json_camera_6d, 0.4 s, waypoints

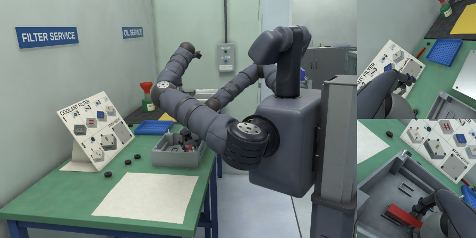R 47 135 1340, 4 96 28, -97 -3 25, 13, tips 15 32 124, 24 59 126, 7 60 125, -10 43 56, -22 41 51. L -24 -109 1341, 6 96 28, 75 14 -65, 96, tips 15 12 123, 21 -106 124, 4 -106 125, -13 -107 122, -28 -104 102. Base. Camera 1396, -6 -96 -28
{"right": {"position": [0.047, 0.135, 1.340], "rotation": [-0.253, 0.284, -0.925, -0.967, -0.035, 0.253], "gripper": 0.013, "thumb": [0.015, 0.032, 0.124], "index": [0.024, 0.059, 0.126], "middle": [0.007, 0.060, 0.125], "ring": [-0.010, 0.043, 0.056], "little": [-0.022, 0.041, 0.051]}, "left": {"position": [-0.024, -0.109, 1.341], "rotation": [0.662, -0.251, 0.706, 0.747, 0.142, -0.650], "gripper": 0.096, "thumb": [0.015, 0.012, 0.123], "index": [0.021, -0.106, 0.124], "middle": [0.004, -0.106, 0.125], "ring": [-0.013, -0.107, 0.122], "little": [-0.028, -0.104, 0.102]}, "base": [0.000, 0.000, 0.000]}

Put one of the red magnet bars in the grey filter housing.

{"right": {"position": [0.048, 0.142, 1.342], "rotation": [-0.261, 0.283, -0.923, -0.965, -0.038, 0.261], "gripper": 0.000, "thumb": [0.017, 0.050, 0.118], "index": [0.022, 0.049, 0.123], "middle": [0.006, 0.053, 0.122], "ring": [-0.010, 0.042, 0.056], "little": [-0.021, 0.041, 0.052]}, "left": {"position": [-0.024, -0.109, 1.340], "rotation": [0.662, -0.251, 0.706, 0.747, 0.142, -0.650], "gripper": 0.096, "thumb": [0.015, 0.012, 0.123], "index": [0.021, -0.106, 0.124], "middle": [0.004, -0.106, 0.125], "ring": [-0.013, -0.107, 0.122], "little": [-0.028, -0.104, 0.102]}, "base": [0.000, 0.000, 0.000]}
